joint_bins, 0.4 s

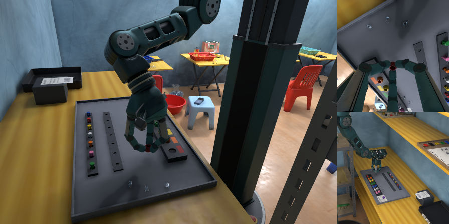R joints -10 24 53 38 -90 72, 455 133 59, -3 -1 -100, 41 -91 0, 15, tips 0 -15 152, 13 8 152, -14 8 152. Torso joints 826. Base. Camera 671 536 394, -50 -74 -46, -84 54 5

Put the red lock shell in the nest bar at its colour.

109 117 146 95 74 49 0 128 128 128 128 128 128 128 128 128 128 128 128 128
